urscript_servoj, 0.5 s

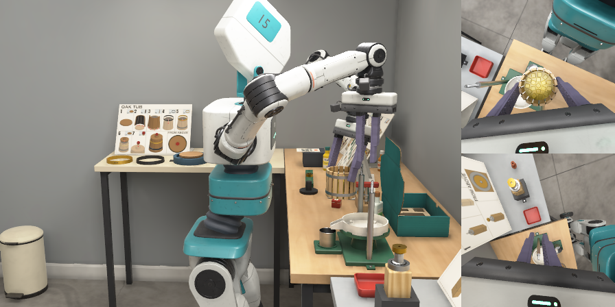R joints 149 52 -124 93 -57 105 -34, 410 -330 352, 0 -1 -100, -93 37 -1, 22. L joints 130 6 -118 90 -30 71 98, 360 -47 231, -24 -17 -95, -60 80 1, 94. Torso joints 383. Base. Camera 277 -1752 679, -15 96 -22, 99 15 -1
servoj([2.6068, 0.9159, -2.1657, 1.6275, -0.9919, 1.8251, -0.5875]) # right
rq_move(211) # right
servoj([2.2722, 0.1125, -2.0542, 1.5633, -0.5204, 1.2333, 1.7021]) # left
rq_move(67) # left
set_torso([0.383])
set_base([0.000, 0.000, 0.0000])

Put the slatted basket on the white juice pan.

servoj([2.6088, 0.9168, -2.1649, 1.6276, -0.9904, 1.8265, -0.5872]) # right
servoj([2.2247, -0.0457, -2.2033, 1.3783, -0.4601, 1.0258, 2.1018]) # left
rq_move(87) # left
set_base([0.000, 0.000, 0.0002])
